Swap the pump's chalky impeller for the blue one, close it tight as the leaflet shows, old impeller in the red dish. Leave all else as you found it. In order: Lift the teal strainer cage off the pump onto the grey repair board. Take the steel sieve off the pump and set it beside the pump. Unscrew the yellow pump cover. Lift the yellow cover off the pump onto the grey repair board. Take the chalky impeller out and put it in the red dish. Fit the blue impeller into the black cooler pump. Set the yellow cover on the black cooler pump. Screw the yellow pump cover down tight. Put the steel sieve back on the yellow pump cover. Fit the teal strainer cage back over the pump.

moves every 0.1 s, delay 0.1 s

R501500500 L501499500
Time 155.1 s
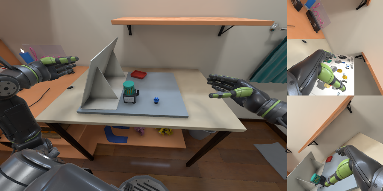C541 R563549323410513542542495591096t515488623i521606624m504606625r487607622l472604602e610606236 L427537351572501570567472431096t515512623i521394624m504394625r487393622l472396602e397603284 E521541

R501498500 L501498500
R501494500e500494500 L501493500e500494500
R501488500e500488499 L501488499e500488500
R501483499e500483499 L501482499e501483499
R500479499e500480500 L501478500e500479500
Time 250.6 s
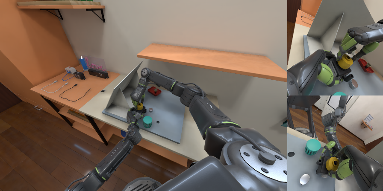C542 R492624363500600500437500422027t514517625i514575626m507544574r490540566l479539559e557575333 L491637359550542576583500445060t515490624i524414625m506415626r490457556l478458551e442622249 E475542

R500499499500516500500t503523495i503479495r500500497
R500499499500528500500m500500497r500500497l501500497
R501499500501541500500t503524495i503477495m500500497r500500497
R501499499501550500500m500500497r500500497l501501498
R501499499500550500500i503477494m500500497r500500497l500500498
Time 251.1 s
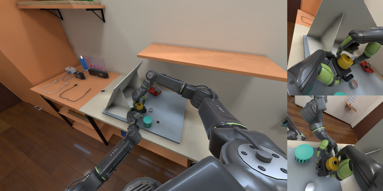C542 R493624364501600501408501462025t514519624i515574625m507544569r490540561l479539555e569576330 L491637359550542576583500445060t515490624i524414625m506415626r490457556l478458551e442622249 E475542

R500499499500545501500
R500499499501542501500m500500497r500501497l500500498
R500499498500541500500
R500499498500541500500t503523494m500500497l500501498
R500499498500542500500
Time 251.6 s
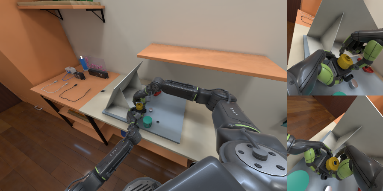C542 R493624364500600500409500542025t514519624i516574625m507544565r490541557l479540552e584575324 L491637359550542576583500445060t515490624i524414625m506415626r490457556l478458551e442622249 E475542

R500499498500544500500m500501498r500501499l500501499
R500499498500546500500
R500499498500551499500
R500499498500553499500t504523495r499502499l500501500
R499499498500546499500
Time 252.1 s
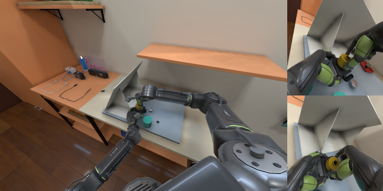C542 R493624364500600500473500596025t515519624i516574625m507545563r490542556l478541551e578581325 L491637359550542576583500445060t515490624i524414625m506415626r490457556l478458551e442622249 E475542

R500499498500535499500
R500499498500520499500
R500499498500508499500
hold
hold
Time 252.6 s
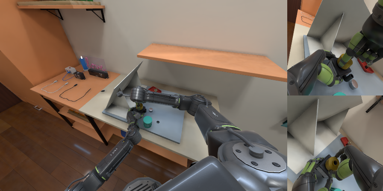C542 R494624364500600501517499599025t516519624i516574625m507545563r490543556l478542551e565586327 L491637359550542576583500445060t515490624i524414625m506415626r490457556l478458551e442622249 E475542

R499499499500499500500t502518496i501483496
R499499499500498500500t500506499i500494499
R499499499500496500500t500499500i500501500e504495501
R499499499500492500500t500497500i501503500
R500499499500483500500t500495500i501505500
R500499499500472500500t500492500i501508500m500499505r500498504l501498503
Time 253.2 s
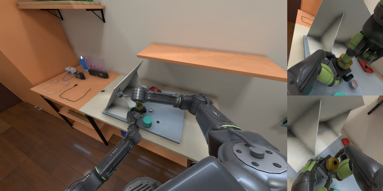C542 R493624364500600501510500600029t516517624i515576625m507545563r490543556l478542551e567584328 L491638359550542576584500445060t515490624i524414625m506415626r490457556l478458551e442622249 E475542

R500499500500459500500t500495500i500505500m500499506l500499503
R499499500500450500500m500500506r500498507l500499504
R499498499500450500500i499500500m500500506r500500504e529481494
R499497499500454501500m500500505r500500504
R499498500500457501500t500501500m500499504l501498503
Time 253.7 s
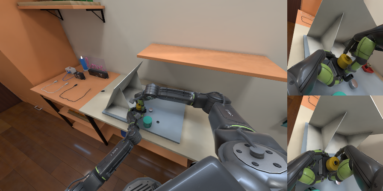C542 R493625364501600500439500579038t515511624i516582625m507544570r490541562l478540555e582578325 L491638359550542576583500445060t515490624i524414625m506415626r490457556l478458551e442622249 E475542

R498498500500458501500r500500502
R498498500500459501500r500500502l501499503
R498498499500459500500
R499499498500458500500r500499501
R498499498500455500500
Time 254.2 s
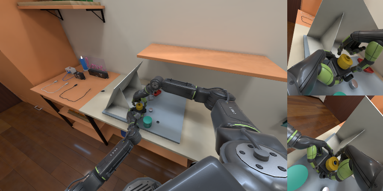C542 R493624364501600500401501513037t515511624i515582625m507543574r490541566l479539559e581575326 L491638359550542576583500445060t515490624i524414625m506415626r490457556l478458551e442622249 E475542

R499499498500450500500
R498498498500448500500e454496515
R498498498500454500500
R499498498500465500500
R500499498500481500500
